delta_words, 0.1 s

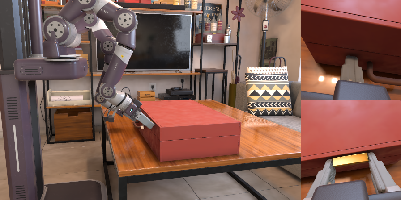R -8 292 1046, 73 66 18, 24 0 -97, 60. L -89 360 1385, 79 58 18, 22 0 -98, 0. Base. Camera 423, 0 18 98, 100 0 0

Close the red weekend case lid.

R down 1 ccw 1 close 10 L right 4 away 1 tipaway 0 B500500500
